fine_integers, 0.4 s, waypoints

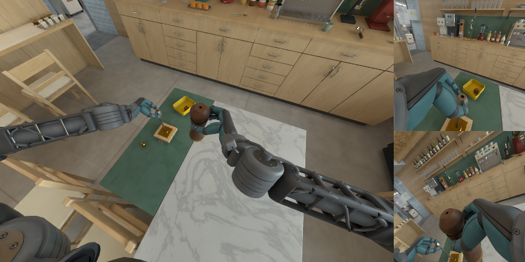R 444 125 342, 7 89 -46, 100 -8 0, 46, tips 15 16 124, 21 77 126, 4 77 126, -12 73 122. L 495 363 195, 41 -45 -79, -74 -67 -1, 17, tips 16 -23 125, 15 -65 125, 7 -45 63, -10 -43 56. Base. Head 25 59. Camera 221 29 675, 47 22 -86, 43 -90 0
44409,12487,34192,-16195,-14966,-9856,4600,1485,1590,12421,2128,7708,12567,398,7671,12553,-1183,7308,12179,49463,36327,19529,25135,-11196,8639,1667,1612,-2300,12459,1515,-6462,12542,682,-4473,6306,-986,-4274,5567,0,0,0,4394,10309

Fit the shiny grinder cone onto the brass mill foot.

44423,12487,34231,-16192,-14967,-9859,3153,1685,3190,12122,2060,6842,12416,463,7072,12379,-1235,7004,12084,49515,36351,15287,25137,-11191,8652,184,1737,-3583,12175,1692,-5288,12250,679,-4476,6299,-985,-4281,5646,1,-2,-3,4391,10308
